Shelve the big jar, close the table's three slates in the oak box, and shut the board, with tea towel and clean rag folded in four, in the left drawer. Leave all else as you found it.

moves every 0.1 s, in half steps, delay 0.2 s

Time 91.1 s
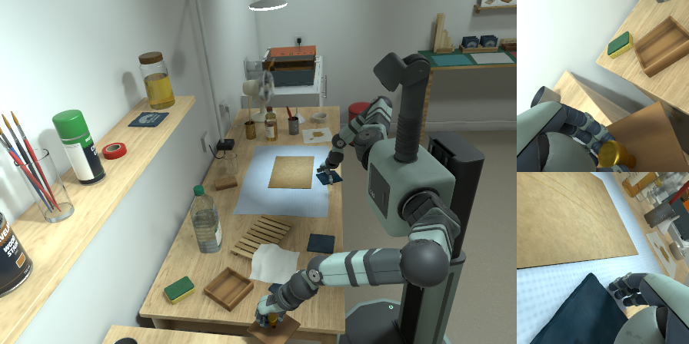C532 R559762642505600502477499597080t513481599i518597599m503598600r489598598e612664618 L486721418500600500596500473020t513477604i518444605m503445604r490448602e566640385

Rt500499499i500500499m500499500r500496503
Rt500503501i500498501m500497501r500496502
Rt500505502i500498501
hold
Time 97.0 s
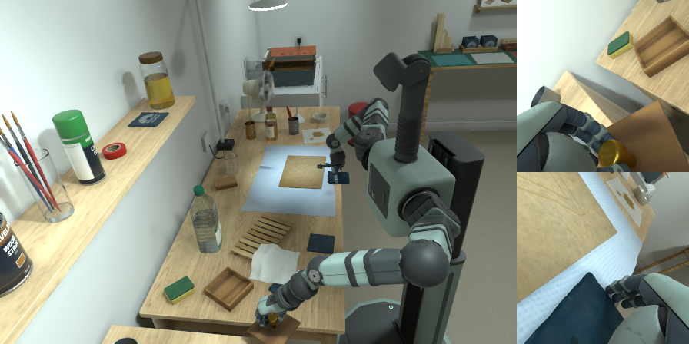C532 R570762641505600500516499599080t514481599i518598599m504599600r489600596e608667620 L486721418500600500596500473020t514477604i518443605m504444604r490448602e566640385

Rt499500500
Lt500482494
hold
hold
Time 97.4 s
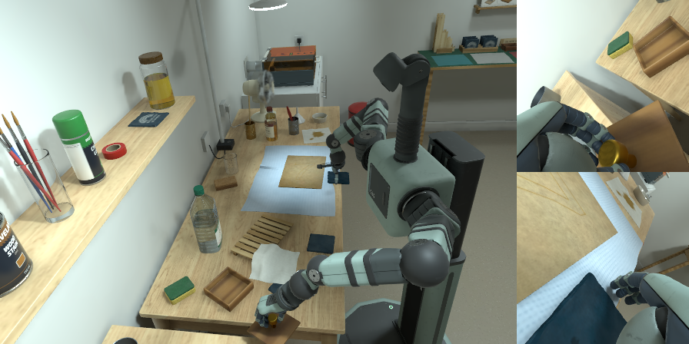C532 R570762641505600501516499599080t512477596i518602596m504603598r489603594e608667620 L486721418500600500596500473020t514477604i518443605m504444604r490448602e566640385

R508504497497502501500
R516510494496502503500
R522508495497502505500
R525504494499502506500 Lt503483495m501505499
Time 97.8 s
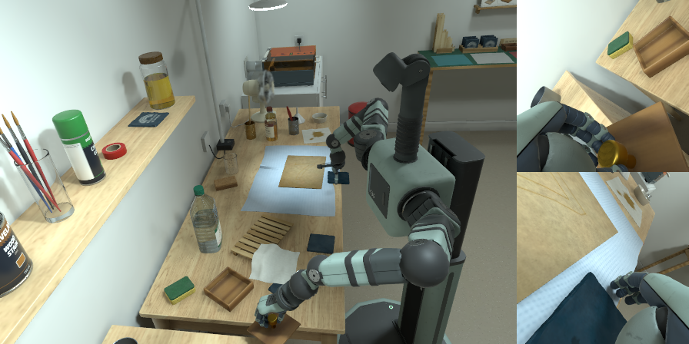C532 R571762640505600499517500599080t513477596i518602596m504603598r489603594e610667619 L486721418500600500596500473020t512476604i518443605m504444604r490448602e566640385

R525504494499500506500m499499500
R525502494498500508500m497498501
R527504495498502508500m497497501
R527504495498502508500i500499501
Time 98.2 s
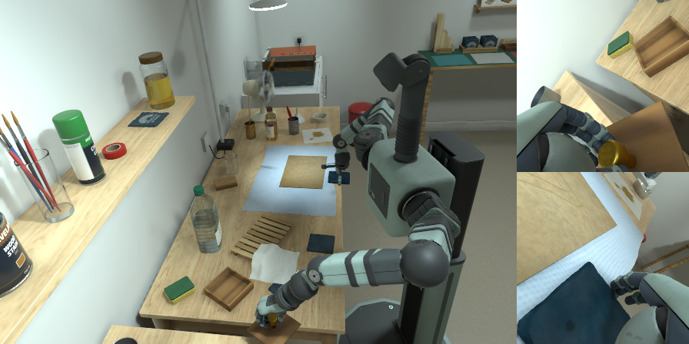C532 R575763639500600499517501599080t513477596i518602596m506604596r489603594e617665616 L486721418500600500596500474020t513477604i518443605m504444605r490448602e566640385

R520506496i498498501m499498501
R515510496498502504500m500500501e504492497
R509512500m501501500e489488504
R504512500i499497502e486492506
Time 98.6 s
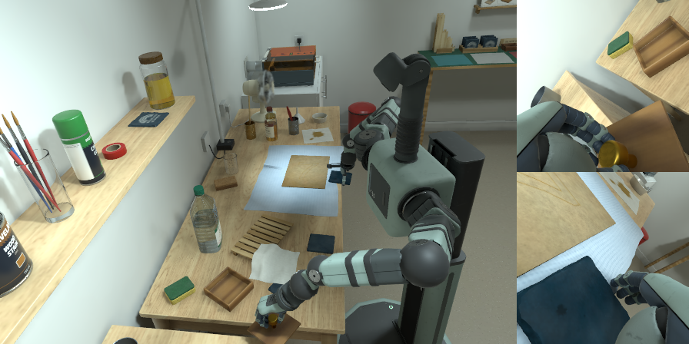C532 R579764638496600499518501598080t513477596i519603595m503601598r489603594e622663613 L486721418500600500596500474020t513477604i518444605m504444605r490448602e566640385

Ri500499501
Ri501500500
hold
hold
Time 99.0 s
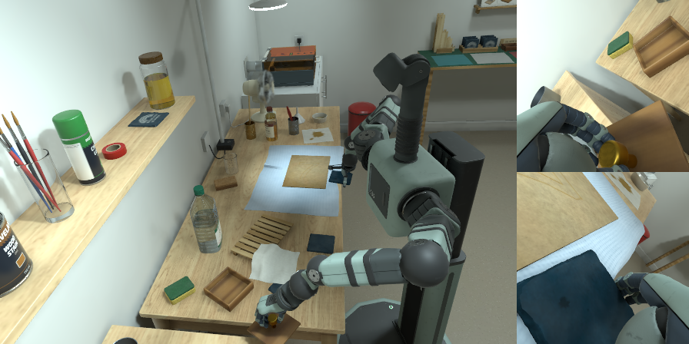C532 R580766638495600499519502598080t513477596i517601597m504603598r489603594e620662614 L486721418500600500596500473020t513477604i518444605m504444605r490448602e566640385

hold
R500498500502500501500
R502496501
R502496501502500501500
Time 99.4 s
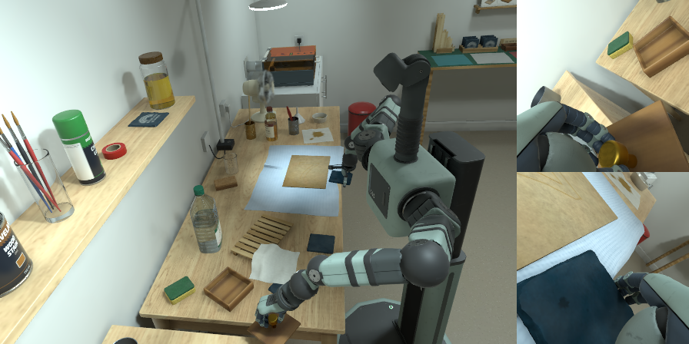C532 R580766638495600499519502598080t513477596i518601597m504603598r489603594e620662614 L486721418500600500596500474020t513477604i518444605m504444605r490448602e566640385

R502494501504498502500
hold
hold
R503500499
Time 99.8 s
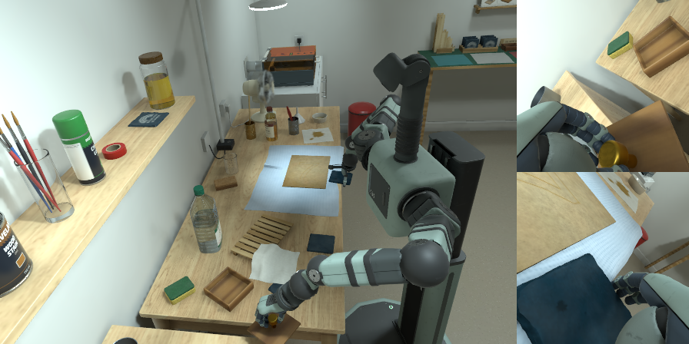C532 R580765639494600501518500598080t513477596i518601597m504603598r489603594e621662613 L486721418500600500596500473020t513477604i518444605m504444605r490448602e566640385

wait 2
Rt500501501i500499501m500498501r500499501
Rt500505503i500495503m500494504r500495503
Rt500508505i500492506m500491506r500492505
Rt500511506i500489507m500489507r500490506
Rt500503502i500497502m500488504r500489505 Lt503482494i499514496m500504498
